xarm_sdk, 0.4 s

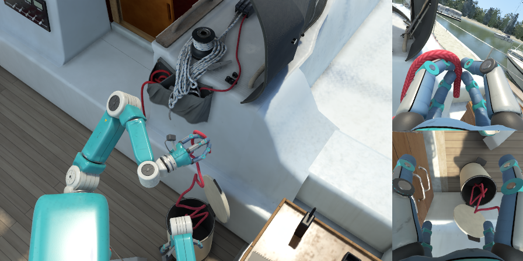R 418 21 773, 0 0 -100, 0 100 0, 126, tips 0 -73 123, 72 0 123, 0 72 123, -72 0 123. L 524 241 1146, 90 44 6, 14 -41 90, 13, tips 0 15 124, 11 0 124, 0 -11 124, -15 0 124. Camera 376 -470 2248, 9 56 -82, 99 -13 2
right.set_servo_cartesian([418.3, 20.8, 772.7, 180.0, -0.1, -180.0])
right.set_gripper_position(850)
right.move_thumb(0.0, -72.5, 123.2)
right.move_index(72.4, 0.0, 123.3)
right.move_middle(0.0, 72.4, 123.3)
right.move_ring(-72.4, 0.0, 123.3)
left.set_servo_cartesian([524.2, 241.5, 1146.2, 86.4, -25.1, 117.6])
left.set_gripper_position(86)
left.move_thumb(0.0, 14.8, 124.1)
left.move_index(11.5, 0.0, 123.7)
left.move_middle(0.0, -11.4, 123.9)
left.move_ring(-15.2, 0.0, 124.4)

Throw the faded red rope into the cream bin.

right.set_servo_cartesian([418.1, 20.8, 772.6, 180.0, -0.1, -180.0])
left.set_servo_cartesian([520.1, 241.1, 1057.6, 92.9, -25.2, 114.8])
left.set_gripper_position(1)
left.move_thumb(0.0, -19.9, 97.1)
left.move_index(-29.8, 0.0, 81.6)
left.move_middle(0.0, 29.4, 81.2)
left.move_ring(27.9, 0.0, 82.1)
